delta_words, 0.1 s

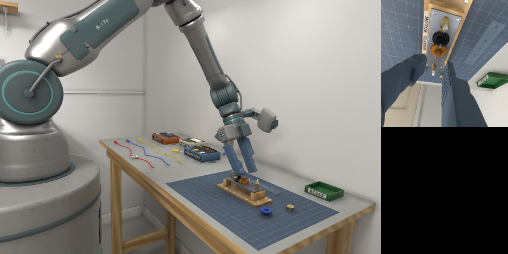R 196 261 773, 34 88 -32, 83 -13 54, 33. Base. Camera 344, 1 17 98, 100 -4 0

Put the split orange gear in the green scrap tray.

R right 1 down 3
